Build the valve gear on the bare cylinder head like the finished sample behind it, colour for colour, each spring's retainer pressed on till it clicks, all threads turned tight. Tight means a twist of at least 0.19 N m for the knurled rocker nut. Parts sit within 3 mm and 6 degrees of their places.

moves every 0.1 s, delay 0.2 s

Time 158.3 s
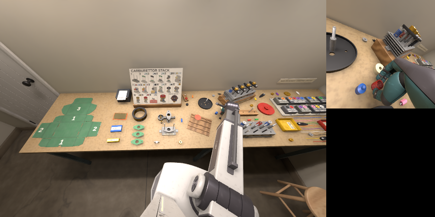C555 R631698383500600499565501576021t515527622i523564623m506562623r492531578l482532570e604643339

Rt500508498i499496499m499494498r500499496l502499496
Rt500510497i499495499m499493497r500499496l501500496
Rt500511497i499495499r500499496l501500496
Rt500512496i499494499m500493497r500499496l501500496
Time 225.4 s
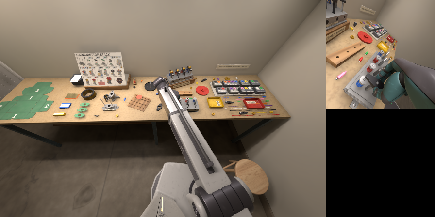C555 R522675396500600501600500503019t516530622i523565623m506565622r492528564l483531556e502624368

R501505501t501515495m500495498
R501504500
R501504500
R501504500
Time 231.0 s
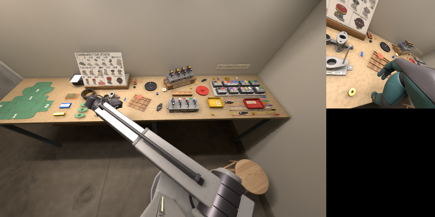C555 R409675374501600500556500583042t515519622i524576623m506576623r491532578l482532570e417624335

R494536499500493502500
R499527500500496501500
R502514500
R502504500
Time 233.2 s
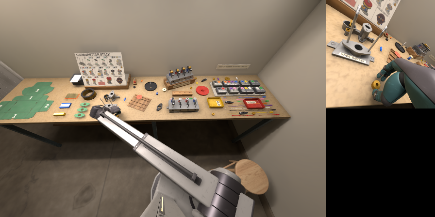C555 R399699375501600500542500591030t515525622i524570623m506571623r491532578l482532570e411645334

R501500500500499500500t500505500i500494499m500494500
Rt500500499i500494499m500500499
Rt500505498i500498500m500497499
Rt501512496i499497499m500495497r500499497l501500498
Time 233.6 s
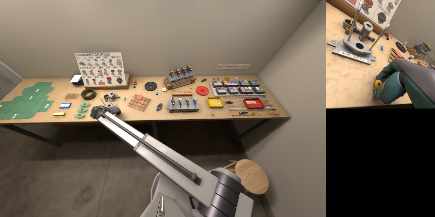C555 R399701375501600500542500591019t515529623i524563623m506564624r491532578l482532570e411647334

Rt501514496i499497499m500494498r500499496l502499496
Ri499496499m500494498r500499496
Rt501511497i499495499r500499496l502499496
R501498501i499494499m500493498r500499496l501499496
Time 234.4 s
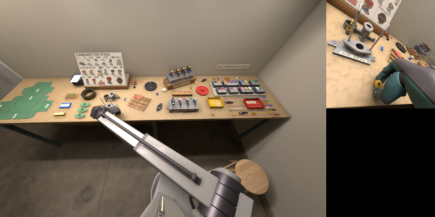C555 R399700375501600500541500591017t515530622i524562623m506563623r492530573l484530563e411646334

R512458502500478500500r500499496l500501499
R520454504500474501500t501515495i499494499m500492497r500499496l500501499
R530457506500472501500t502516495i499493499r500500496l500501499
R539463508500471501500l500501499
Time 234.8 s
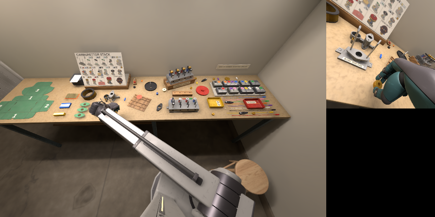C555 R401686375501600500521500598017t515530622i524562623m506563623r492528568l484530559e419633333

R547473509500471501500r500500497
R552481510500471500500r500500497
R553490511500472500500
R554495511500472501500
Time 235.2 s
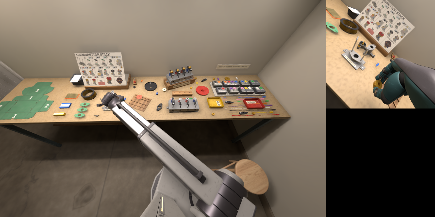C555 R417670378500600500478500597017t515530622i524562623m506563623r492528565l483531557e445619335

R555498511500471501500
R555499511500471500500
R555499511499471500500
R555499510499471500500
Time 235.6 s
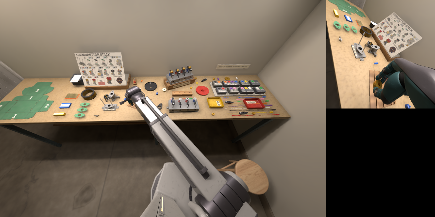C555 R440667383500600500439500579017t515530622i524562623m506563623r492528565l483531556e475617343

R555500510500471500500
R554500510500471500500
R554500511499471500500
R554500511499471500500
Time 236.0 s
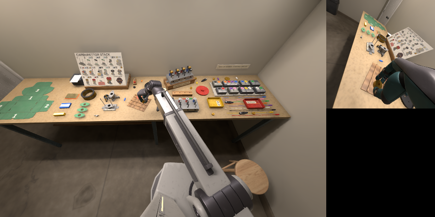C555 R464667387500600500411500546017t516530622i524562623m506563623r492528565l483531556e500617354

R555500511500471499500
R555500511500471499500
R554500511499471499500
R554501511499471499500
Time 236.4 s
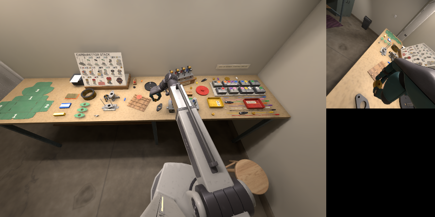C555 R488667391500600501400499504017t516530622i524562623m506563623r492528565l483531556e521617369

R551501510499473499500
R547501509499475499500t500516494r500501498
R534503506499482498500
R521506504499490498500
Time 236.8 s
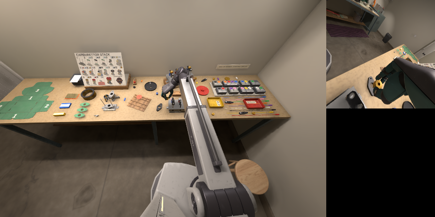C555 R508667395499600501406499466017t516530622i524562623m506563623r492528565l483531556e537617384

R510505502499495499500
R503501501499498499500
hold
hold
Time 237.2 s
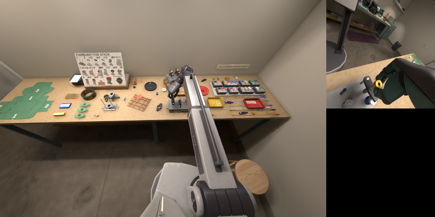C555 R521669397500600500416500445017t515531622i524561623m506563623r492529564l483531556e543619391

hold
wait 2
R502501500t502516495
R502503500
R503505500
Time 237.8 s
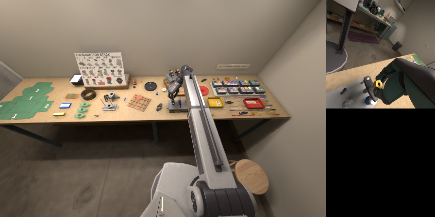C555 R521669397501600500416500445017t514531622i524561623m506563623r492529564l483531556e543619391

R503505499
R502503499
R501502500
R501503500
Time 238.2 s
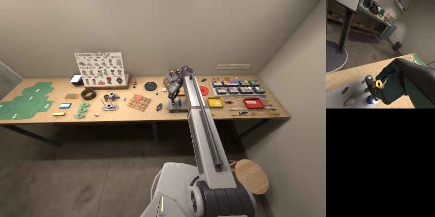C555 R521670397501600499416500445017t515530622i524561623m506563623r492529564l483531556e543621391

R501503500
R501503500
R501503500
R501503500
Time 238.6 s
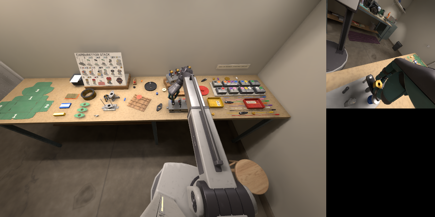C555 R522672397501600500416500445017t515530622i524561623m506563623r492529564l483531556e543622391

R501503500
R501503500
hold
R501500500
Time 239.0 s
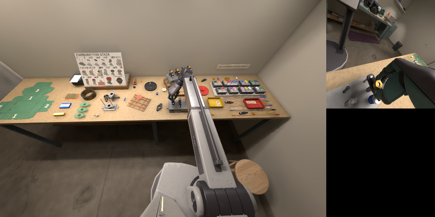C555 R522674397501600499416500445017t515531622i524562623m506563623r492529564l483531556e543623391

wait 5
R501500501
R501500501500505500500t503519493i498491498m500490496
R501501501500524500500t503520492m500489495
R501501501500543500500t503517494i498492498m500491496
R502500501500552500500t502515495i498493498m499492497
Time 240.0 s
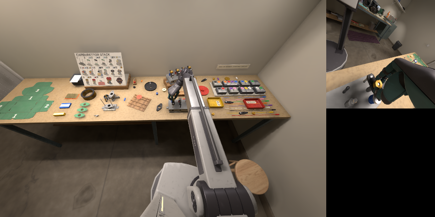C555 R521674397501600499415500448017t515531622i524561623m506563623r492529564l483531556e544623390

R502500501500554500500t502517494i498492498m499491497
R502501501500555500500t502519493i498491498m499490496
R502501500500554499500t501520492i498490497
R502501500500554499500
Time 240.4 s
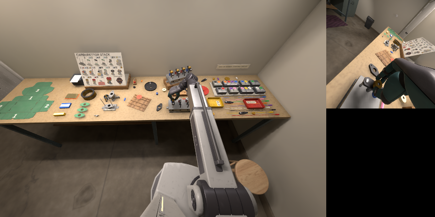C555 R521674398500600499401501517017t516531622i524562623m506562623r492529564l483531556e549623372

R502501500501553499500
R502501500501554499500
R502501500500554499500
R502501500500554499500
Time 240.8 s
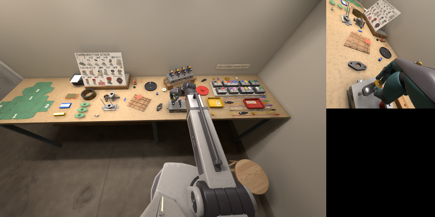C555 R521674397500600498446501584016t516531622i523563623m506562623r492529564l483531556e541623352

R502501501500554499500t500518493i499488497
R502502501500554498500
R502501500499555498500
R502501500499554499500
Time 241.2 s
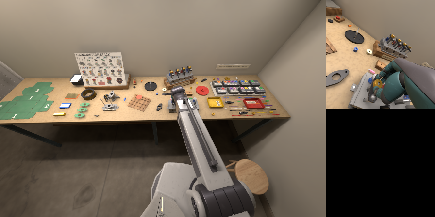C555 R521674397498600500524501597016t516531622i524563623m506563623r492529564l483531556e525623346

R502501500499555499500
R502501500499555499500
R502501500498554499500
R502501500498554500500
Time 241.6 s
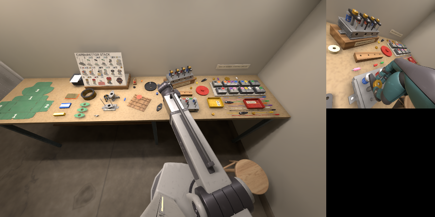C555 R522674398499600501587500549016t516530622i524561623m506562623r492529564l483531556e508623356

R501501500498550500500t500520493i498491498
R501500500498531500500
R502500500498511500500
hold
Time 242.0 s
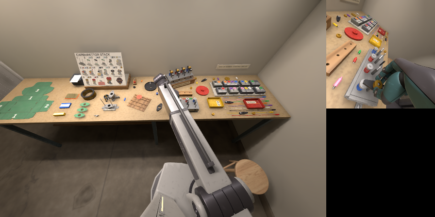C555 R522674397500600502596501471016t515530622i524561623m506562623r492529564l483531556e502623377

hold
Rt502516495i498494499m500494498
R500500499t500505498i499498499m500498499r500500499
Rt500499500i500501500m500501500r500500499l501500500
R500500499500496501500r499500500l499500500
R500500499500478501500i500501500m500501500r499500500l499500500
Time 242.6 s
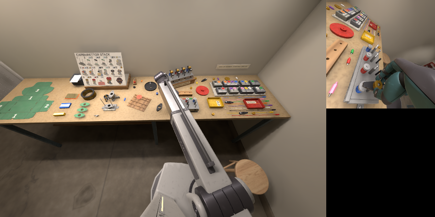C555 R522674398501600501592500462017t514529622i524560622m506562623r492529564l483531556e502623380

R500500499500459501500t500499500m500501500r500500499l500500501
R501500499500450500500t500497500i500502501m500503500r501500500l501500500
R501500500500449500500t500495500i500506500m500505500r500500503l501500504
R500500500500448501500t500497500i500508500r500499506l501499506
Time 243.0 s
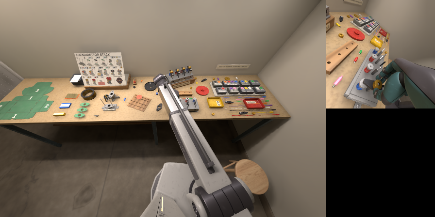C555 R522674397500600501600501492021t514527622i524563623m506564623r492529564l482531556e502623372

R501500500500448501500t501500500i500505500r499501509l500500506
R501500500501448501500t501502500i500501499l499501509
R501500500501448501500
R501499500501448501500r499502504l500501506
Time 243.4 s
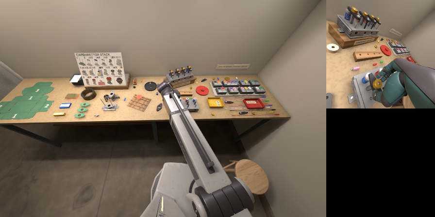C555 R521674397499600499583501556030t514524622i524570624m506568623r492528569l483531561e511623353

R501499501501449501500t500501500r500501503
R501499501501449502500r500501503
R502499501501448502500m501500500l500501502
R502499501501448502500
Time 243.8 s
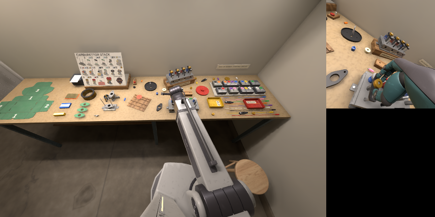C555 R521674397500600499510501599028t515526622i524569623m506569623r491531577l482532569e527623345

R501499501501449502500
R501498502501449502500
R501498502501449502500
R502499501500448502500
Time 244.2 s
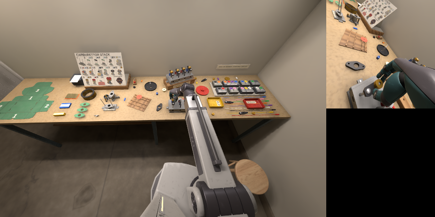C555 R521674397501600499438501578028t515526622i524569623m507569623r492531578l482532570e542623353

R502499501500448501500
R501499501500448501500
R501499501500449501500
R501499501500449501500
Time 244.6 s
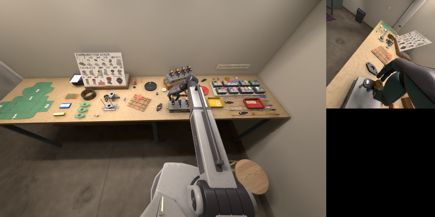C555 R521674397501600500401501512028t515526622i524569623m507569623r492531578l482532570e549623373

R501499501499453501500
R501499501499469501500
hold
hold
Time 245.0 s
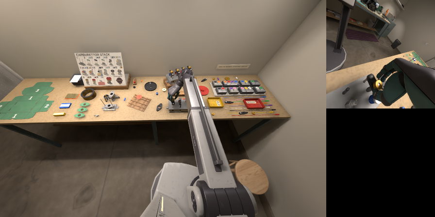C555 R521674397501600501414501449028t515526622i524569623m507569623r492531578l482532570e542623391

hold
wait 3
R501500501t500504500i500499500m500496500
Rt500505500i500497500m500495500
R502500501500501500500t500505500m500495500
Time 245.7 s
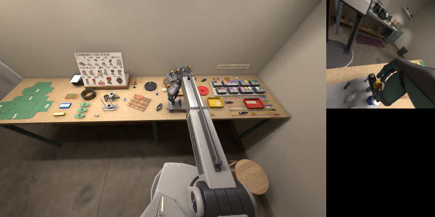C555 R521674397501600500425500434028t515526622i524569623m507569623r492531578l482532570e541623393

R502500501t500500499i500497500m500495500
Rt500499500i500497501m500499500
R501501500500501500500i500497500
Ri500496500
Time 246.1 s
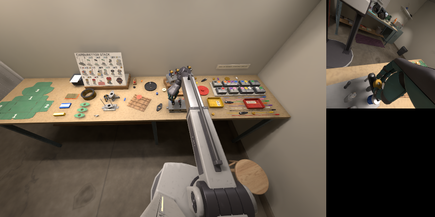C555 R521674397501600500424500435021t515530622i524566623m507565623r492531578l482532570e541623394

R501500501500504500500i500495499
R501499501500522500500t501506499i499498500m499496499r500500499
R502500500500541500500t501513496i498495499m499493497r500499496l501499497
R502500500500548500500t502519493i498491498m499489496l502499496
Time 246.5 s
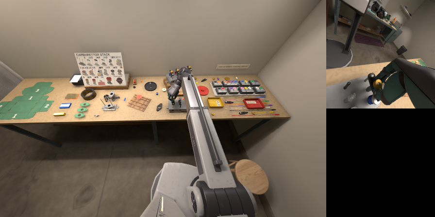C555 R521674398501600500422501437021t515528622i524563623m507565623r492531578l482532570e541624393

R501499500500550500500t502519493i498489497m500489495r500499496
R501499500500551500500t502518493r500499496l502500496
R501500500500551500500r500499496l501499496
R501500500501552500500m499490496r500499496l501499496
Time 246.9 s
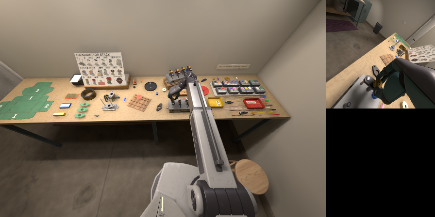C555 R521674398501600499400501500017t515531622i524563623m506563623r492530575l483531567e549623377

R501499500501551499500r500499496l501499496
R501500500500551499500r500499496l501500496
R501500500500551499500r500499496
R501500500501550499500r500499496l500500498
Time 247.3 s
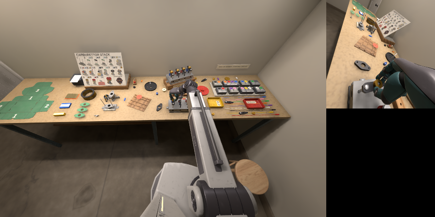C555 R522674398500600498429501570016t515531622i524563623m506563623r492529571l483530562e545623357

R501500500501550499500
R501500500500551499500r500500496l500501499
R501500501500552498500
R501500501500551498500
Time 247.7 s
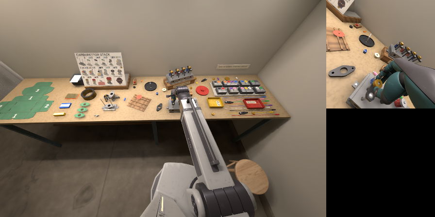C555 R522674397499600499497501600016t515531622i524563623m506562623r492528567l483530558e531623346

R502500501500550498500
R502500501499551499500
R501500501499551499500
R501500501499551499500
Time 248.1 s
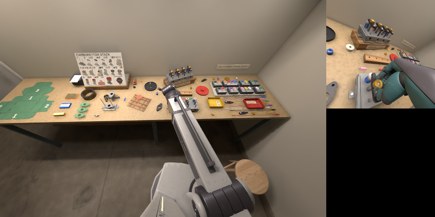C555 R521674398499600501568500573016t515531622i524562623m505562622r492528565l483531557e514623351

R501500501498551499500
R501500501498551499500
R501499501498547499500
R501499500498529499500
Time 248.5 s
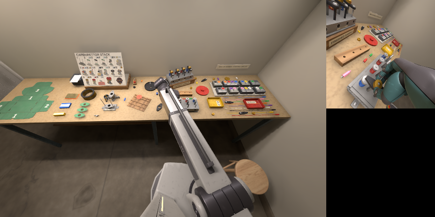C555 R522674398499600502599501515016t514530622i524562623m505562622r492528565l483531557e503623368

R501499500498510500500
hold
Rt501513496i499495499m501494498r500501498l501500500
hold
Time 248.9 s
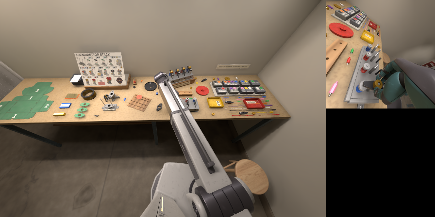C555 R522674397500600501592500460016t514531622i523562623m505562623r492528565l483531557e502623381

R501499500500500500500
Rt500507498i500497499m500497499r500500499
Rt500501500i500499500m499500500r500500501l500500501
R502499500t500499500i500501500
R502498500m500501500
R501498500500489500500t500500499i500501500
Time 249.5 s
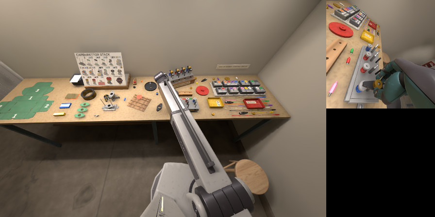C555 R522674397500600501592500460019t514529622i524563623m506563623r493529565l483531557e502623381

R501499500500468501500t500500499i500502500m500502500r500500499
R502500500500454501500t500497500i500504500m500503500
R502500500501449500500i500503500
R501500500501449500500i500501500
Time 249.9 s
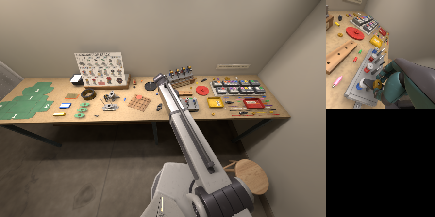C555 R522674397499600500600501491022t514528622i524565623m506565623r493529565l483531557e502623375

R501500500501449501500i500501500m500502500r499500503l500499504
R501500500501448501500t501500500l500500504
R501499500501449501500r499501509l499501509
R501499501501450501500i500501500l500500505
